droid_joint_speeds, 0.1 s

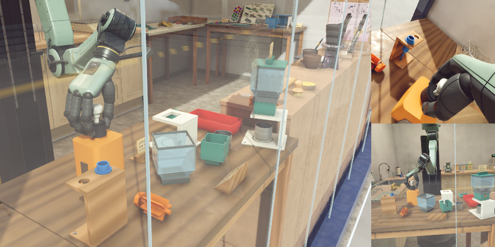R joints 23 13 108 -37 -106 59, 486 -299 150, 0 0 -100, -14 -99 0, 37, tips 20 27 149, 27 84 150, 5 83 150, -16 79 146. Torso joints 821. Camera 1003 -984 490, -35 86 -37, 92 38 1

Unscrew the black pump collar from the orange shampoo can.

[0.30, -0.29, 0.40, 0.76, 0.66, -1.35, 0.81, 0.002, 0.022, -0.010, 0.001, -0.017, -0.005, 0.004, -0.015, -0.002, 0.000, 0.000, 0.000, 0.000]
